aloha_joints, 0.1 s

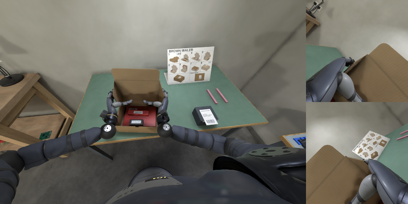R joints 16 33 -60 119 122 73 -10, 523 -112 1033, 88 48 -4, 48 -87 5, 96, tips 15 -23 118, 23 108 121, 5 111 121, -12 117 115, -28 114 95. L joints 50 42 -92 112 133 64 10, 563 63 1035, 65 -76 -5, -76 -65 -8, 96, tips 15 23 117, 21 -107 121, 4 -108 121, -13 -117 115, -28 -114 95. Torso joints 773. Base. Head -13 51. Camera 123 -17 1479, 61 -14 -78, -23 -97 0
[0.874, 0.728, -1.599, 1.954, 2.326, 1.118, 0.179, 1.00, 0.015, 0.023, 0.117, 0.021, -0.107, 0.121, 0.004, -0.108, 0.121, -0.013, -0.117, 0.115, -0.028, -0.114, 0.095, 0.285, 0.579, -1.043, 2.072, 2.138, 1.271, -0.182, 1.00, 0.015, -0.023, 0.118, 0.023, 0.108, 0.121, 0.005, 0.111, 0.121, -0.012, 0.117, 0.115, -0.028, 0.114, 0.095, 0.773, 0.000, 0.000, 0.000, -0.229, 0.896]

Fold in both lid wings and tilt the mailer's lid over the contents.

[1.004, 0.800, -1.622, 1.989, 2.538, 0.947, 0.133, 1.00, 0.015, 0.023, 0.117, 0.021, -0.108, 0.121, 0.004, -0.115, 0.120, -0.013, -0.117, 0.115, -0.028, -0.115, 0.094, 0.337, 0.617, -1.001, 2.161, 2.373, 1.297, -0.307, 1.00, 0.016, -0.023, 0.117, 0.023, 0.108, 0.121, 0.004, 0.116, 0.119, -0.012, 0.118, 0.115, -0.028, 0.114, 0.096, 0.772, 0.000, 0.000, 0.000, -0.228, 0.896]
